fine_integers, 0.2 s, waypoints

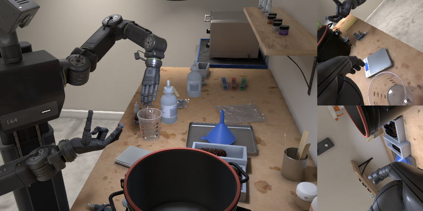R 481 124 1163, -5 62 78, 36 74 -57, 79, tips 12 -7 104, 20 86 106, 6 85 105, -9 34 55, -18 32 50. L 261 413 1073, -7 8 -99, -64 76 10, 81, tips 13 26 94, 18 -105 94, 3 -106 95, -10 -105 92, -25 -102 74. Camera 1178 -180 1575, -74 51 -44, 58 81 -3
48072,12425,116315,-6546,-1698,-3327,7928,1235,-667,10438,2020,8557,10553,560,8486,10542,-852,3405,5510,-1806,3238,4963,26111,41339,107314,10653,-29137,-1507,8060,1289,2637,9392,1764,-10516,9417,333,-10597,9532,-1016,-10542,9197,-2491,-10180,7401

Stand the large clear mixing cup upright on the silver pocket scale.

48054,12496,116352,-6498,-1758,-3374,7866,1236,-695,10467,2014,8556,10568,555,8491,10537,-853,3406,5526,-1754,3247,4922,26517,40969,105713,10672,-29095,-1502,8040,1289,2387,9592,1764,-10216,9616,333,-10347,9682,-1014,-10441,9300,-2391,-9980,7601
